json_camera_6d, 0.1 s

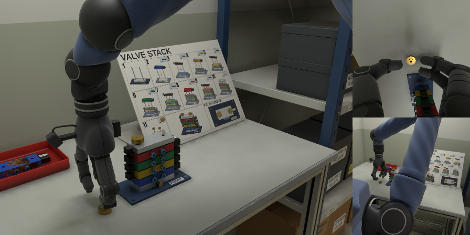R -153 156 667, 0 93 36, -49 -31 82, 36, tips 0 -30 159, 15 29 160, -15 29 160. Base. Camera 427, 0 -93 -36
{"arm": {"position": [-0.153, 0.156, 0.667], "rotation": [-0.874, 0.173, -0.454, -0.485, -0.313, 0.816], "gripper": 0.036, "thumb": [0.000, -0.030, 0.159], "index": [0.015, 0.029, 0.160], "middle": [-0.015, 0.029, 0.160]}, "base": [0.000, 0.000, 0.000]}

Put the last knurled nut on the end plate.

{"arm": {"position": [-0.154, 0.160, 0.668], "rotation": [-0.874, 0.173, -0.453, -0.485, -0.313, 0.816], "gripper": 0.036, "thumb": [0.000, -0.030, 0.158], "index": [0.015, 0.029, 0.160], "middle": [-0.015, 0.029, 0.160]}, "base": [0.000, 0.000, 0.000]}
